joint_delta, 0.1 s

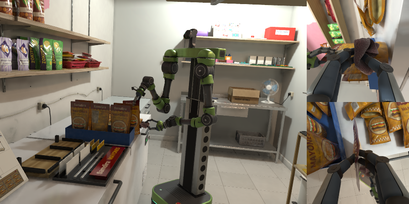R joints -14 2 143 2 -99 143, 469 -175 1104, 28 -31 -91, -74 -67 0, 0, tips 0 -8 148, 12 7 147, -12 7 147. L joints -74 -18 101 -59 -51 58, 352 -140 939, 80 -58 16, 28 13 -95, 1, tips 0 12 145, 12 -6 147, -12 -5 147. Torso joints 680. Base. Camera 1457 1576 1477, -55 -82 -17, -83 55 6

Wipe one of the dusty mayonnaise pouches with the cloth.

R440527471333490626500t500524487i500484494m500485493 L434580376342376579499t500478489i500520490m500518491 B500500500
